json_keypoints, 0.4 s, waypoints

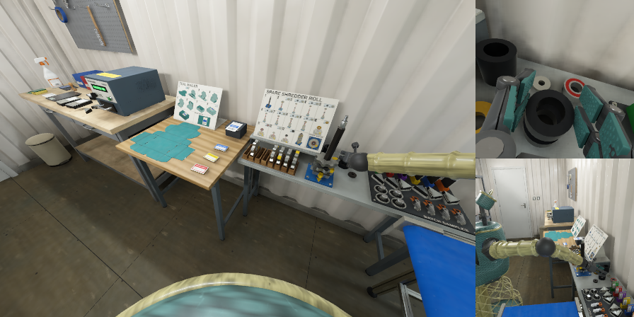R 905 -554 31, 80 -32 -50, -37 -93 -1, 59. Base. Camera 136 7 615, 76 8 -65, 11 -99 0
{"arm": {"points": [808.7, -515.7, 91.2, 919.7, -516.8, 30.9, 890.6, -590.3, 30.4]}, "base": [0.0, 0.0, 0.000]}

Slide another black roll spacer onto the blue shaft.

{"arm": {"points": [789.6, -494.1, 228.6, 898.6, -504.7, 168.7, 870.3, -567.9, 168.3]}}
